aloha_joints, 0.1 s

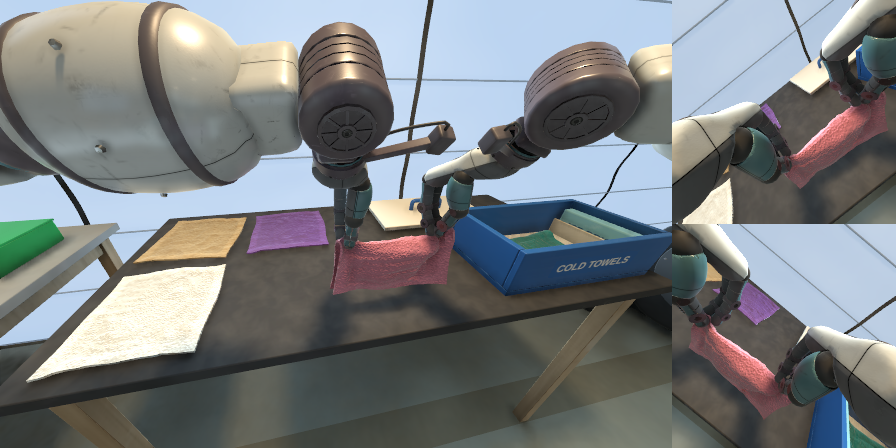R joints 17 111 38 131 87 -63 50, 610 -291 186, -1 -1 -100, 99 15 -1, 0, tips 21 57 149, 32 66 153, 6 68 153. L joints 143 23 -82 121 73 -93 87, 613 -110 187, 0 0 -100, -99 17 0, 0, tips 22 -51 152, 29 -72 154, 6 -69 152. Torso joints 251. Base. Head -11 29. Camera 276 -17 405, 86 -17 -48, -20 -98 0
[2.498, 0.408, -1.435, 2.113, 1.266, -1.626, 1.525, 0.00, 0.022, -0.051, 0.152, 0.029, -0.072, 0.154, 0.006, -0.069, 0.152, 0.296, 1.931, 0.658, 2.293, 1.526, -1.105, 0.865, 0.00, 0.021, 0.057, 0.149, 0.032, 0.066, 0.153, 0.006, 0.068, 0.153, 0.251, 0.000, 0.000, 0.000, -0.200, 0.499]

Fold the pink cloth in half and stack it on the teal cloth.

[2.498, 0.408, -1.436, 2.112, 1.266, -1.626, 1.524, 0.00, 0.025, -0.078, 0.140, 0.029, -0.051, 0.146, 0.006, -0.063, 0.149, 0.295, 1.931, 0.658, 2.292, 1.526, -1.104, 0.864, 0.00, 0.025, 0.077, 0.140, 0.029, 0.051, 0.146, 0.006, 0.062, 0.149, 0.251, -0.004, -0.025, 0.000, -0.201, 0.499]
